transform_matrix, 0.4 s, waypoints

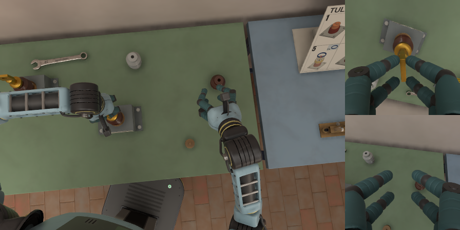R 518 -142 347, 63 39 -67, 53 -85 0, 26, tips 19 -21 131, 19 21 131, -19 21 131, -19 -21 131. L 394 161 252, 1 2 -100, -65 76 0, 7, tips 18 12 131, 19 -11 131, -19 -12 131, -19 13 132. Base. Camera 332 -80 1127, 13 4 -99, 29 -96 0
right matrix: 0.569 0.528 0.630 0.518 0.354 -0.849 0.392 -0.142 0.742 0.000 -0.670 0.347; gripper: 0.026; thumb: 0.019 -0.021 0.131; index: 0.019 0.021 0.131; middle: -0.019 0.021 0.131; ring: -0.019 -0.021 0.131
left matrix: -0.764 -0.645 0.013 0.394 -0.645 0.764 0.015 0.161 -0.020 0.003 -1.000 0.252; gripper: 0.007; thumb: 0.018 0.012 0.131; index: 0.019 -0.011 0.131; middle: -0.019 -0.012 0.131; ring: -0.019 0.013 0.132
base: 0.000 0.000 0.000

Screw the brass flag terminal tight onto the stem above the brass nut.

right ring: -0.019 -0.020 0.131
left matrix: -0.159 -0.987 0.002 0.394 -0.987 0.159 0.018 0.160 -0.018 0.001 -1.000 0.269; gripper: 0.008; thumb: 0.018 0.011 0.130; index: 0.019 -0.012 0.131; middle: -0.019 -0.011 0.130; ring: -0.019 0.011 0.131
